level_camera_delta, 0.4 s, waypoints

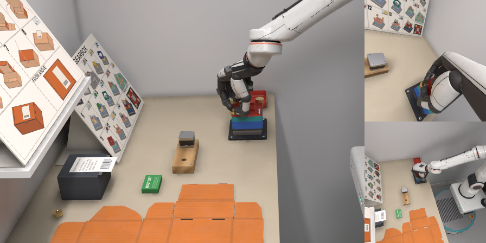R 87 796 1643, -1 100 4, -49 -4 87, 8, tips 25 45 154, 25 87 156, 9 62 105, -14 57 94, -31 56 85. Base. Camera 1677, -4 44 90, 100 9 0

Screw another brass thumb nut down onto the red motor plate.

R501500500501540502496t501503499i501496498m500500496r500500496l501500496 B500500500
